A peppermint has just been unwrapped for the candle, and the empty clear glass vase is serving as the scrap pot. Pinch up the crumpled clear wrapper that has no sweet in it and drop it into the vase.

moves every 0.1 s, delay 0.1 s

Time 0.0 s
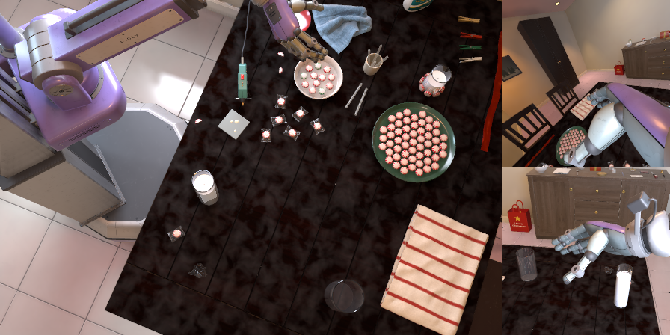C575 R538751395585552502503500400093t515490622i521603619m504605623r487605619l472601598e470737415

hold
R500499500m500499500
Ri498500500m500485501r500493502l500498501
Ri496500500m500461494r500464501l501481507
R499500499i495500500m501442477r501442485l504457503
Rm502448466r503438464l509439482
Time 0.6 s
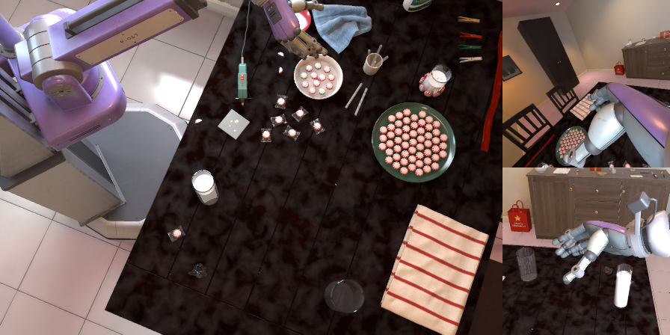C575 R538751395585552502503500400081t515490622i518603619m504568618r487572621l473583605e470737415

Rm502469470r504460461l509451468
Ri499500500r503483471
Rm501497493r501497489l503492483
Rr500499495
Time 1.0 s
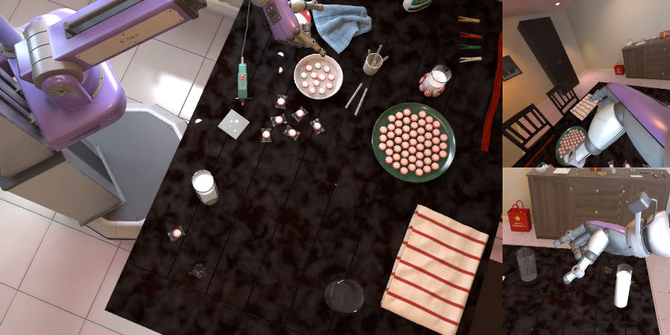C575 R538752395585552502503500400065t515490622i516603619m506537588r491532581l481534574e470737415

R499502493501500503500t500504500i500497501r500499497l501499497
R497507483503500508500t500508500i500494502
R494512471504500512500t500510500i499491503l501500499
R491516463505499516500t500511500i499490503
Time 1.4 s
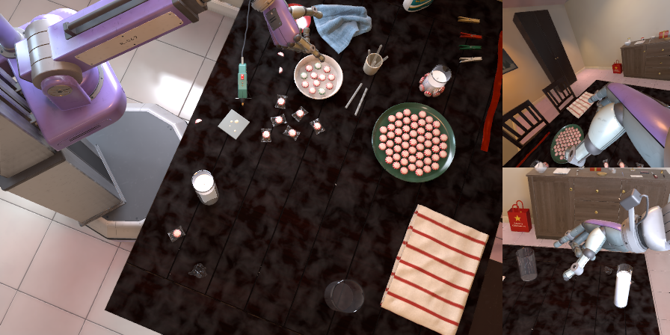C575 R536755388580560504503504400055t515497622i516598620m506537587r491531579l481532571e470736409

R489520459506498517500t500511500i500489502
R487522456507497517500t500506500i500495501m500499499r500500499
R484523453507497517500t501521499i501480501m500498496r500499496l501499497
R483523453506496516500t500499500i499500500m500499500r500500499l501500500
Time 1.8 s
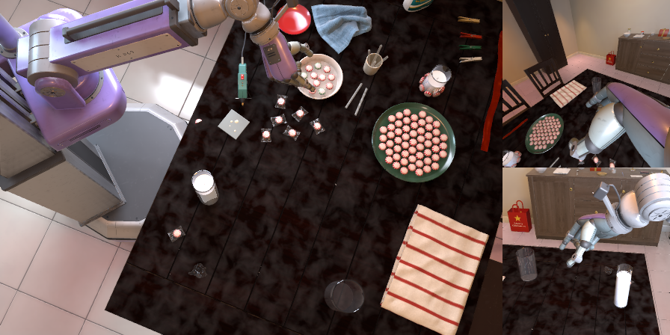C575 R531763373564575513505513401041t515507622i515588622m506536587r491531578l482532570e471734396

R483524454506495514500t500499500i499500500m500500501l500500501
R482525454506495513500t499494500i499506500
R480525455505495512500
R479526455505495511500
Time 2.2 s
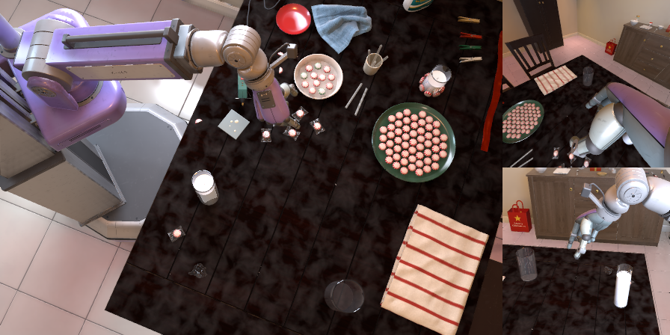C575 R522776351545586526509525403036t515509622i515586623m507536587r491531578l481532570e471737370

R478526456505494509500
R478526457504494508500
R476527457504494507500
R475527457503494506500
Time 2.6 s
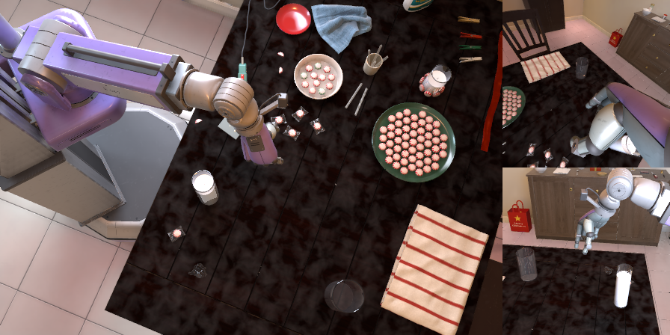C575 R512787333532588536514533407036t515509622i515586623m507536587r491532578l481532570e467743351

R474527458503494505500
R474527460502494503500
R474528461502494502500
R473528462501494502500
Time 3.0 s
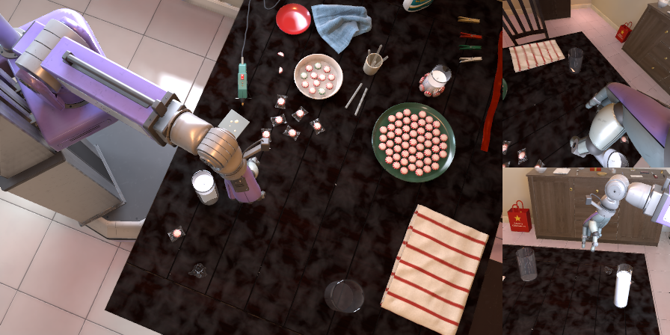C575 R502798318525587542521537410036t515509622i515586623m507536587r491532578l481532570e461749338

R471528462500494501500
R470529463500494500500
R470529464499495498500
R470529465498496498500
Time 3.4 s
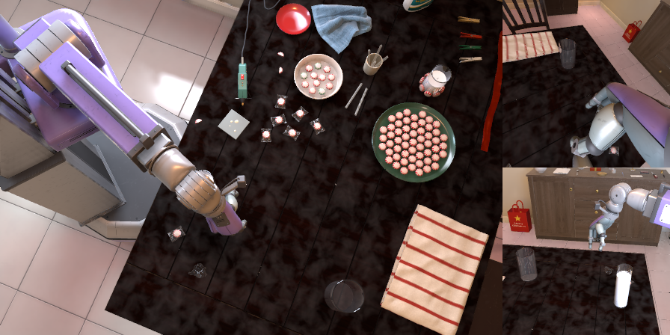C575 R490810302521587545529539412036t515509622i515586623m507536587r491532578l481532570e452759323

R469529466497496497500
R468529467496496496500
R467530468495496495500
R467531469495496495500
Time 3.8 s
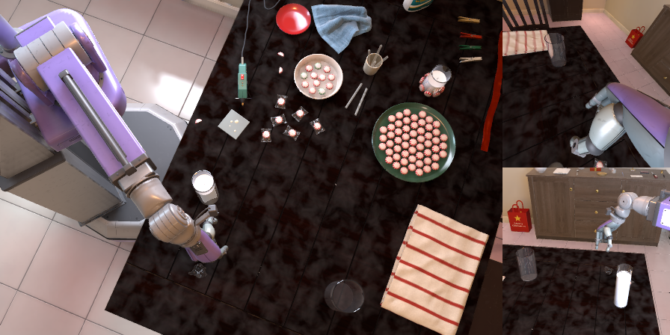C575 R475825286524587543538533413036t515509622i515586623m507536587r491532578l481532570e435773308

R468532471494497494500
R467534472492498493500
R468534475491498493500
R471534477490498492500
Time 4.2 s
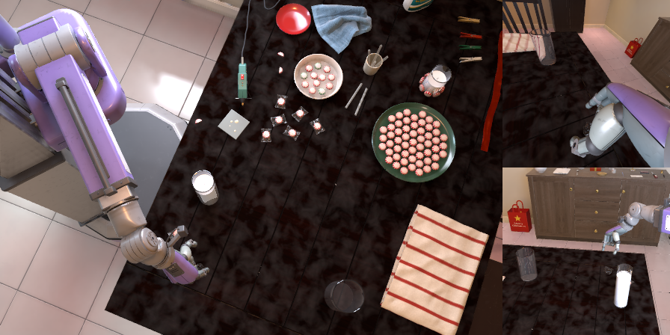C575 R461839273531588535544520412036t515509622i515586623m507536587r491532578l481532570e420787301

R476533482490499493500
R481531487491500494500
R487527492493500495500
R492521495494500496500
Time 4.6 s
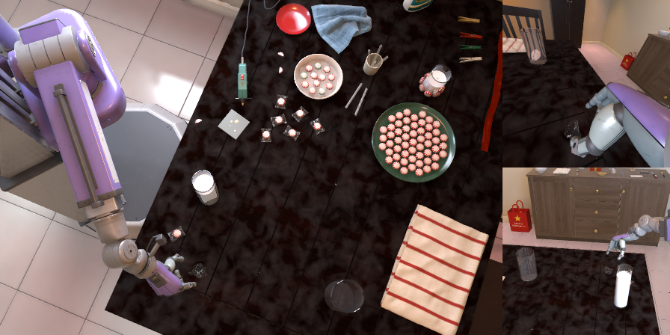C575 R453853266540588525546504411036t515509622i515586623m507536587r491532578l481532570e410801300

R497513498496500497500
hold
hold
hold
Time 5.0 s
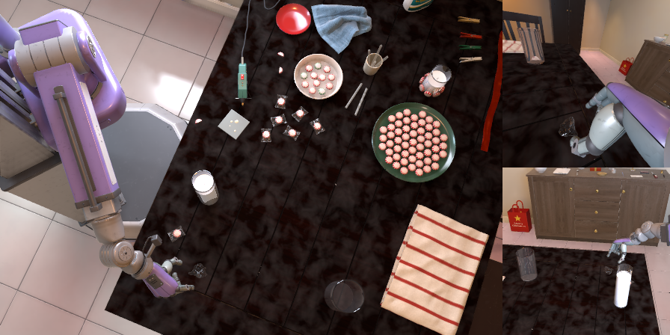C575 R452856266542588522546500411036t515509622i515586623m507536587r491532578l481532570e409805300

hold
hold
R501499501
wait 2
R501501501
R505508503
R509516505
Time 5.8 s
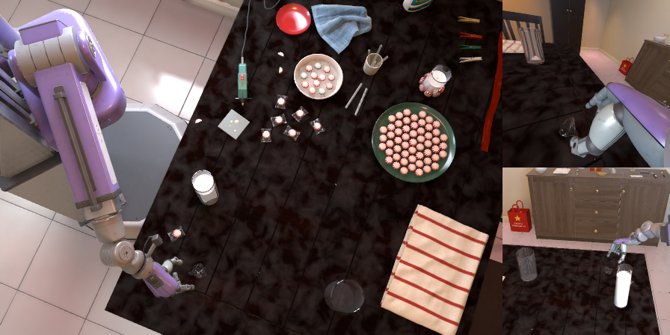C575 R452857266542588522546500411036t515509622i515586623m507536587r491532578l481532570e409806301

R511521506
R511523506499499501500
R510521506
R509518505500500500500
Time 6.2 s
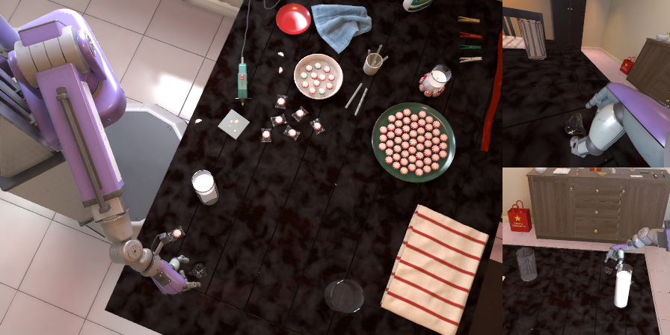C575 R457866268541588522547500412036t515509622i515586623m507536587r491532578l481532570e413814302

R508514505
R506512504
R503506502
R501502501
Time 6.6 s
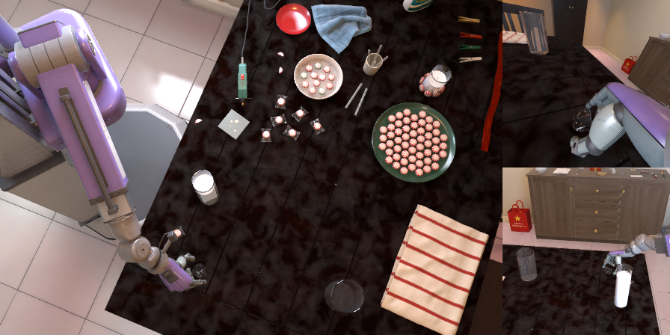C575 R460872270541588522547500412036t515509622i515586623m507536587r491532578l481532570e415818303

hold
Rt500504500i500496500
Rt500507500i500492500
Rt500510500i500490500
Rt500510500i500489500
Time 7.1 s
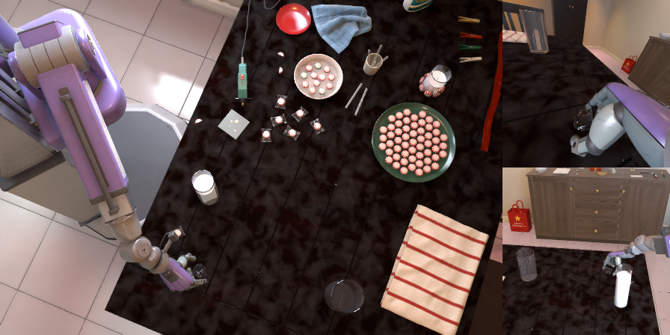C575 R460872270541588522547500412032t515512622i515582623m507536587r491532578l481532570e415818303

Ri500489500
Ri501489500
Rt499505500i501490499
Rt499505500i501490499
